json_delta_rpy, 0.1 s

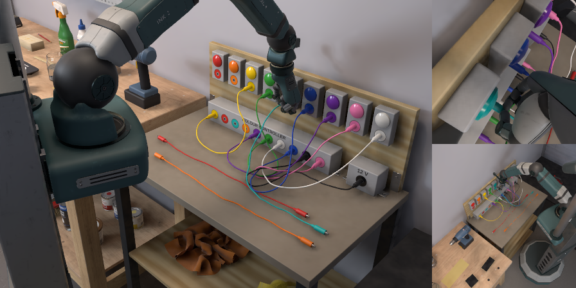R 638 268 1018, -3 63 -78, 25 -75 -61, 0, tips 16 43 105, 18 58 107, 6 46 63. Base. Camera -62 -852 1656, 35 79 -51, 91 -41 -1

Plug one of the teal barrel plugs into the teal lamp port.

{"arm": {"position": {"x": -2.7, "y": -1.1, "z": -0.6}}}
